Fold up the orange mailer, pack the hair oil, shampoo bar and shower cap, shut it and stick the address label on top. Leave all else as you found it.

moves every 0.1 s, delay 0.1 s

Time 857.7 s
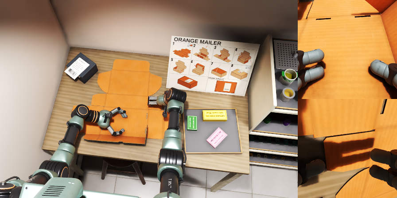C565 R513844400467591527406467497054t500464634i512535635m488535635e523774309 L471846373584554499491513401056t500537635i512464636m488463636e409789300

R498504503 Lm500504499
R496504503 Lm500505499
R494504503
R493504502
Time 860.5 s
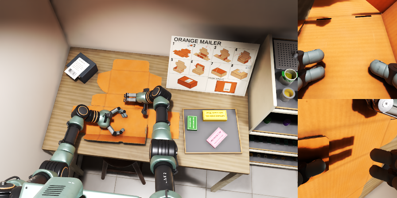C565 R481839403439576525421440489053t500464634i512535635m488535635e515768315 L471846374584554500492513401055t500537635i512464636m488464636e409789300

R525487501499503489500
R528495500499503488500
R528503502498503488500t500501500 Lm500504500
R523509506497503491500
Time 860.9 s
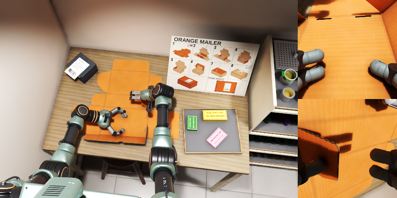C565 R491833403453584526412453493055t500463634i512535635m488535635e515774310 L471846374584554500492513401055t500537635i512464636m488464636e409789300

R518511510497502494500
R515513512497502495500
R513512512497502496500 Lt500496501
R508508508
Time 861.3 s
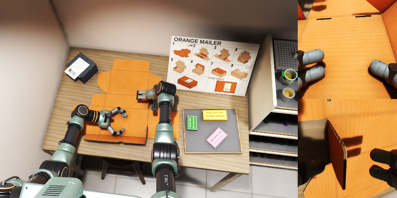C565 R500837405463590525407462498054t500464634i512535635m488535635e517769314 L471846374584554500492513401055t500537635i512464636m488464636e409789300

hold
hold
hold
Lm500503500
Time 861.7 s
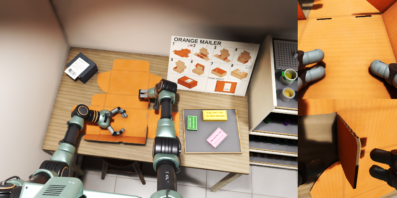C565 R502839407465591524407464499054t500464634i512535635m488535635e518764318 L471846374584554500492513401055t500537635i512464636m488465636e409789300

hold
hold
R500501501
hold
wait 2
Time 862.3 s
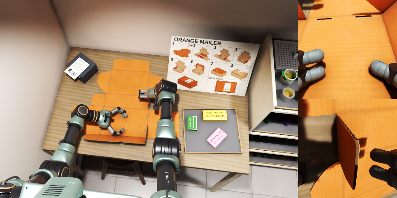C565 R502839406465591524407464499054t500464634i512535635m488535635e518765317 L471846374584554500492513401055t500537635i512464636m488464636e409789300

Rt500503497i500496496m500496496
Rt500505496i500495496m500495496 Lm500502501
R500502502t500504496 Lt500496501
Ri500497499m500497499
Rt500501499i500495499m500494499
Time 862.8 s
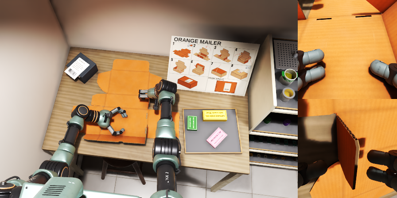C565 R502839407465591524407464499045t500468630i512531631m488531631e518765317 L471846374584554500492513401055t500537635i512464636m488464636e409789300

Rt500502500i500495499
Rt500504501i500495500m500495500
Rt500506500i500495500m500495500
Rt500505500i500495500m500495500
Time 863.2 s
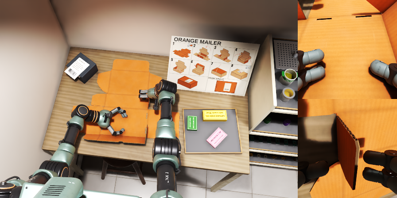C565 R502839407465591524407464499038t500470629i512525630m488525630e518765317 L471846374584554500492513401055t500537635i512464636m488465636e409789300

Rt500504500i500495500m500495500
Rt500503500i500495500m500495500 Lm500501501
Rt500503500i500495500m500495500
Rt500504500i500495500m500495500
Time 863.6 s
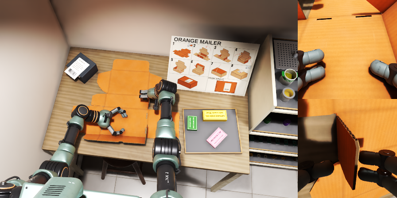C565 R502839407465591524407464499026t500476630i512520630m488519630e518765317 L471846374584554500492513401055t500537635i512464636m488464636e409789300

Rt500504500i500495500m500495500
Rt500504500i500495500m500495500
Rt500504500i500495500m500495500
Rt500505500i500495500m500495500 Lt500497502
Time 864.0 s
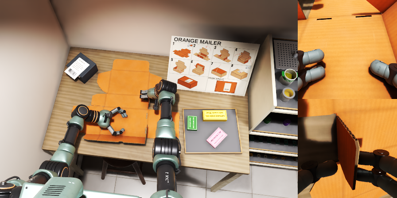C565 R502839407465591524407464499016t500480630i512514630m488513630e518765317 L471846374584554500492513401055t500537635i512464636m488464636e409789300

Rt500505500i500495500m500495500
Rt500505499i500495500m500495500 Lm500500501
Rt500505499i500495500m500495500 Lt500496501
Rt500505500i500496500
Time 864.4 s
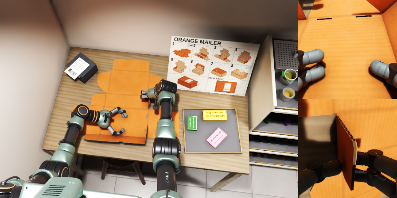C565 R502839407465591524407464499004t500486630i512508631m488507631e518765317 L471846374584554500492513401055t500537635i512464636m488465636e409789300

Rt500499500i500499500m500499500
Rt500502498i500498498m500498498
Rt500505496i500496497m500495497
Rt500507495i500495496m500494496
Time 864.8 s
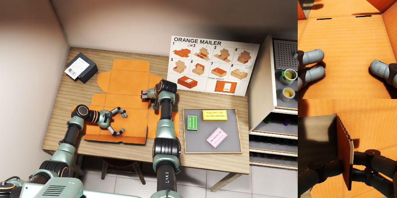C565 R502839406465591524407464499001t500487630i512506631m488506631e518765317 L471846374584554501492513401055t500537635i512464636m488464636e409789300

Rt500507496i500495497m500495497
Rt500508496i500494497m500494497
hold
hold
Lt500496501m500499501
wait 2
R498495495501499501500
R496489488502497502500
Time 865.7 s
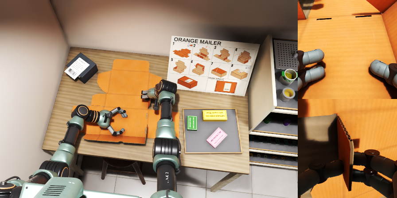C565 R502839406465591524407464500000t500488629i512505630m488505630e518765317 L471846374584554501492513401055t500537634i512464636m488464636e409789300

R495488480501497502500 Lt500496500
R496491476500498503500
R495496473498499503500
R495501471496501504500 Lt500495501
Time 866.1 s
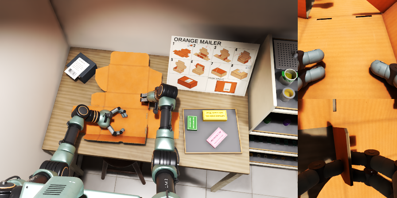C565 R501834399462589525408462496000t500487630i512505631m488505631e517777306 L471846374584554500492513401056t500537634i512464636m488465635e409789300

R494507472495503504500 Lm500498502
R495512473494504504500
R495517475492505504500 Lt500494501
R496520479492506504500 Lm500498502
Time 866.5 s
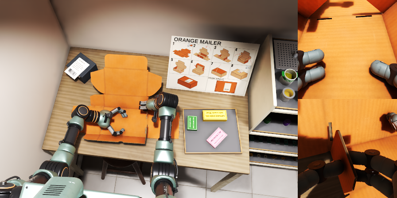C565 R499835388459588523409458501001t500488630i512506632m488506631e516785296 L471846374584554501492513401056t500537634i512464636m488464635e409789300

R497522487494505503500
R499522495
R500522500t500506498i500491494m500491495
R500523502498500501500 Lm500499502
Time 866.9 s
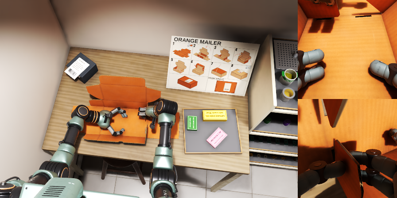C565 R497841382458588520411455509001t500490627i512507632m488507632e515787292 L471846374584554501492514401055t500536634i512464636m488463636e409789300

R500521504t500503501i500490493 Lm500500502
R500523503t500504502i500491495m500491495 Lm500501502
R500519503 Lt500497501
R500515502 Lt500498501
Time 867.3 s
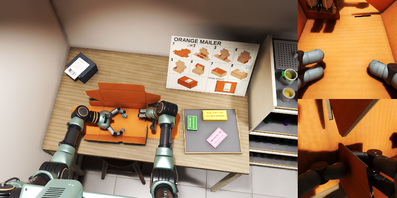C565 R497845382457588520411455509000t500491624i512508631m488508632e516787293 L471846373584554501493514401054t500535634i512464636m488462636e409789300

Lm500501501
Lt500498500m500502501
hold
R500514502t500502503i500492496m500492496
R499515502 Lt500498501
R499515502t500501504i500493497 L496512498m500502501
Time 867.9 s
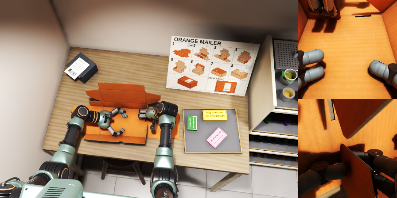C565 R498846382457588520411455509000t500492623i512509632m488508632e516787293 L471846374584554502493514401055t500536634i512464636m488463636e409789300

Rt500500504m500493497 L494507495500501501500t500498501
L489497495
L484486496t500502501m500505500
L476472498499501499500t500503500m500503499
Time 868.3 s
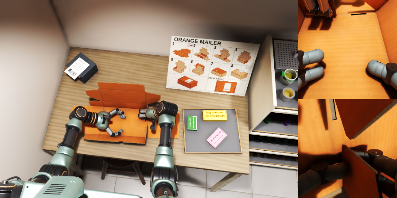C565 R498847382457588519411455510000t500492623i512509632m488508632e516787293 L468845372583555501492514401053t500534635i512464636m488464637e407791296

L466467497t500503500m500500499
L454473500501499502500
L444482505504497507500
L443492513508493518500
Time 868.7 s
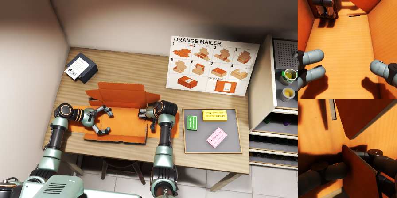C565 R497847383457588519411455509000t500492623i512509632m488508632e516787293 L451833371582557502493515401055t500536635i512464636m488465636e398794292

L448499519512488529500
L459503520513486532500
L470504519513486529500
L481504524509490519500
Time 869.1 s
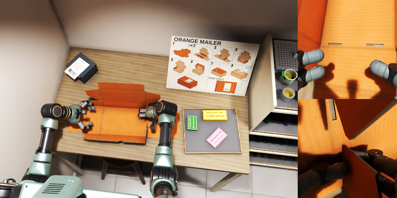C565 R497847383457588519411455509000t500492623i512509632m488508632e516787293 L430833379552581525500529404055t500537635i512464636m488464636e390795287

L490503529504496508500
L497506530503502502500
L501512527504505501500
L506518519509510501500
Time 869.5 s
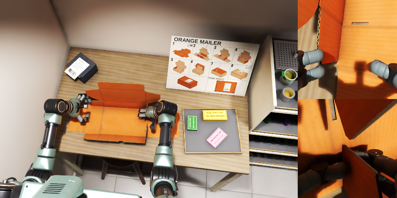C565 R497847383457588519411455509000t500492624i512509632m488508632e516787293 L426835391541585533499537407055t500537635i512464636m488464636e393793292

L508525508511515501500
L506525489501519503500
L504521472490523506500i500511502
L507517465489529506500i500523501
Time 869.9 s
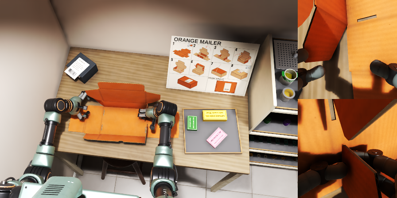C565 R497847383458589519411455509000t500491624i512509632m488508632e516786293 L426838393548581533480547414065t500537635i512445635m488464636e392792295

L511516467494535504500i500528501
L518517473498538502500i500529501
L524517480502538501500i500531501
L532516488506537499500i500532501
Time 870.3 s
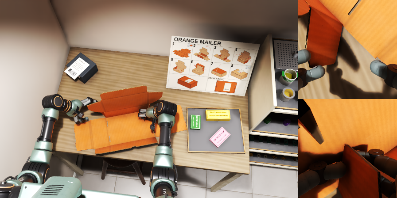C565 R498847383458589519411456510001t500490625i512510633m488507632e516786294 L430838384557582510443548433062t500537635i512451633m488464636e391790299

L535516494509535498500i500532500
L535515500513530497500i500529499m500499500
L529515503514522497500i500525499
L519516499509513499500i500520501
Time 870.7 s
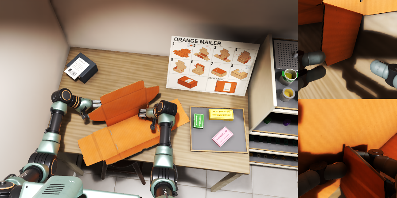C565 R498847383458589519411456509001t500491625i512509633m488508632e516787293 L443838386565576499426563474052t500537635i512470631m488465636e397786307

L510517494i500513505
L500506490498500505500i500501505
R499511497 L489489489498498506500i500485503
L484470491505502505500i500482501
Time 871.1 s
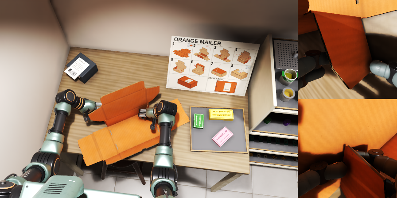C565 R498847383458589519411456509001t500491625i512510633m488508632e516787293 L445841383563578497423561481047t500537634i512482636m488464636e400786307

L486454496514508504500i500485500
L504457504521515502500
L524469510524520500500
L535483512520517498500
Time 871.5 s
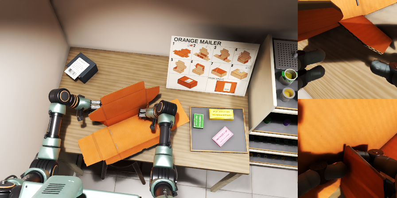C565 R498847383458589519411456509001t500491625i512510633m488508632e516787293 L443825383559580507420559507055t500537635i512465636m488464636e399790301

L534493510515512497500
L522499506509506498500
hold
L501501500
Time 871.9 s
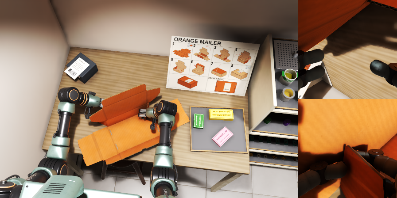C565 R498847383458589519411456509001t500491625i512510633m488508632e515787293 L454821387563577513424558530055t500537635i512464636m488464636e407789302

hold
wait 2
L500501501
L500502502
hold
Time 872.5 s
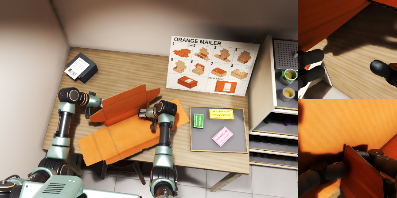C565 R498847383458589519411456509001t500491625i512510633m488508632e515787293 L454822387563577513424558530055t500537635i512464636m488464636e407789302

hold
L501500500
hold
L495500502t500495496i500506495m500507495
L482499507498499499500t500494495i500510495m500510495
L473499508493494498500t500496496i500504496m500504496
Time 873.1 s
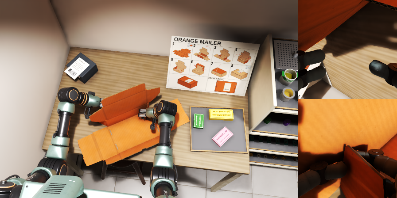C565 R498847383458589519411456509001t500491625i512510633m488508632e515787293 L453822388563577513424558530049t500534633i512468633m488468633e407789302

L475500500482483496500t500499498i500502498m500502498
L482501492473474494500i500503499m500502499
L488502489470471494500t500499500
L491502490468470495500t500498500i500502500
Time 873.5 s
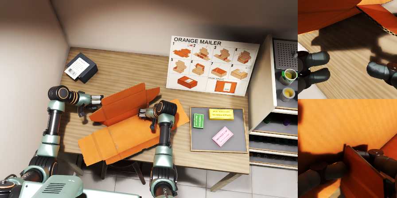C565 R498847383458589519411456509001t500491625i512510633m488508632e516787293 L443822387566575508426566490042t500532629i512473631m488472631e398788304

L492503490468470496500t500496500
L493503491468471497500t500496499i500501499
L493503491467471497500t500498500i500501500
L494502491468472498500t500499500m500501500
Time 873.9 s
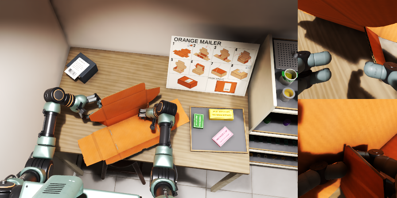C565 R498847383458589519411456509001t500491625i512510633m488508632e515787293 L440823382568574502447551432037t500528629i512474630m488473630e394789302

L495504490466473499500
L497508490467479501500
L500516490473495502500i500499500
L502520491479509501500
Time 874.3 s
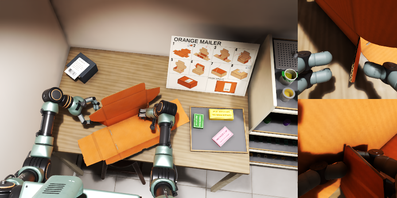C565 R498847383458589519411456509001t500491625i512510633m488508632e515787293 L438826377569572490476510404036t500527629i512475631m488474630e392788303

L503518495490518497500
L503516498497522494500
L502514499500516495500
L501513499501507498500
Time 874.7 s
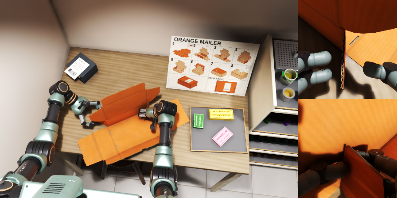C565 R498847383458589519411456509001t500491625i512510633m488508632e515787293 L439833375566565463452499412036t500527629i512474631m488474630e396779317

L500514499
L499514500
L500509501
L500504500
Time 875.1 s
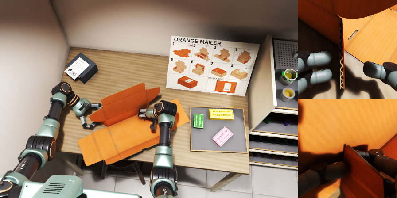C565 R498847383458589519411456509001t500491625i512510633m488508632e515787293 L439839374566565461449500414036t500527629i512474631m488474630e397776321

hold
hold
L500500502500502501500t500498500i500502500m500502500
L501500504500504501500t500495500i500505500m500505500
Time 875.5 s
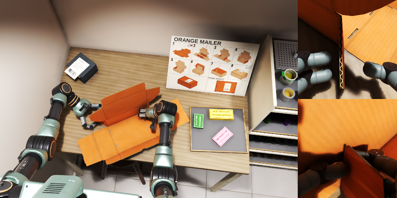C565 R498847383458589519411456509001t500491625i512510633m488508632e515787293 L439839374565565461449500414036t500527629i512474631m488474630e397775322

L502499505500506500500
L501499503500506500500i500505500m500505500
Lt500498500i500505500m500505500
Lt500498500i500505500m500505500
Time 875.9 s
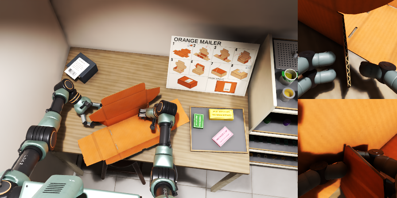C565 R498847383458589519411456509001t500491625i512510633m488508632e515787293 L439839375562565456442500418026t500523629i512479631m488480630e399767329

Lt500497500i500505500m500505500
Lt500496500i500505500m500505500
Lt500496500i500505500m500505500
Lt500496500i500505500m500505500
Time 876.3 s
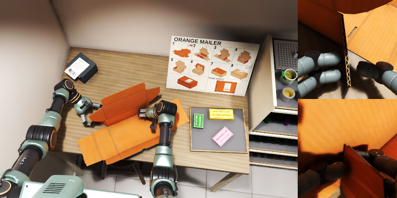C565 R498847383458589519411456509001t500491625i512510633m488508632e515787293 L439839375562566457442500418016t500519630i512485631m488486630e399767329

Lt500496500i500505500m500505500
Lt500496500i500505500m500505500
Lt500496500i500505500m500505500
Lt500495500i500505500m500505500
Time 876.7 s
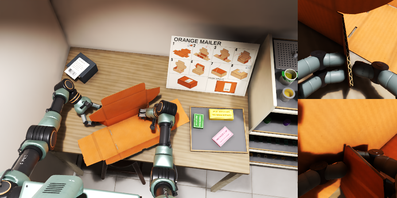C565 R498847383458589519411456509001t500491625i512510633m488508632e515787293 L439839375562566457442500418006t500514630i512491631m488492631e399767329

Lt500495500i500504500
Lt500499498i500502498m500501499
Lt500495495i500506496m500503497
Lt500491493i500509494m500506495
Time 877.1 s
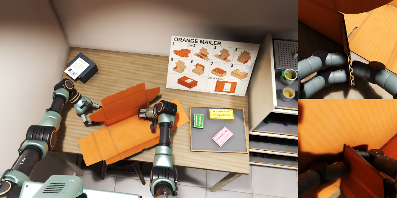C565 R498847383458589519411456509001t500491625i512510633m488508632e515787293 L439839376562566457442500418001t500512630i512492631m488495630e399767329

Lt500490494i500510494m500507496
Lt500490494i500511494m500508496
hold
hold
